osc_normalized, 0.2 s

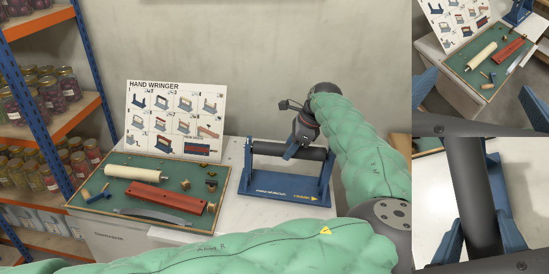R 606 -863 164, 13 35 -93, 94 -35 0, 43. L 693 -11 383, 18 -79 -59, -98 -19 -4, 110. Base. Camera -76 -567 735, 82 -5 -58, -10 -99 -6

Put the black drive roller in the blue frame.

[0.001, 0.000, -0.182, 0.000, 0.000, 0.000, 0.39, 0.000, 0.000, 0.000, 0.000, 0.000, 0.000, -1.00, 0.000, 0.000, 0.000]
